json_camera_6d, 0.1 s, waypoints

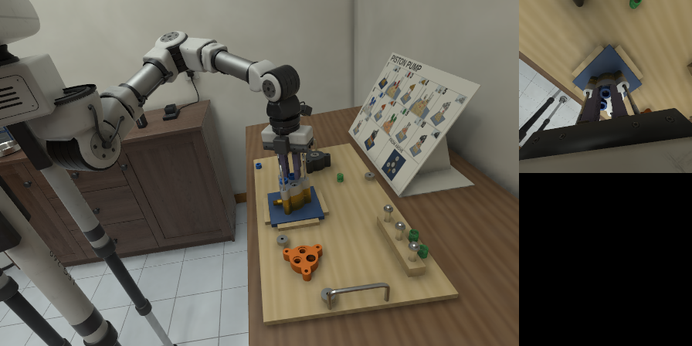R 81 0 730, 17 84 51, 88 11 -47, 18. Base. Camera 504, -17 -84 -52
{"arm": {"position": [0.081, 0.000, 0.730], "rotation": [0.447, -0.529, 0.722, 0.879, 0.107, -0.465], "gripper": 0.018}, "base": [0.000, 0.000, 0.000]}

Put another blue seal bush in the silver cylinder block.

{"arm": {"position": [0.082, 0.001, 0.730], "rotation": [0.449, -0.523, 0.725, 0.879, 0.113, -0.463], "gripper": 0.029}, "base": [0.001, 0.000, 0.000]}
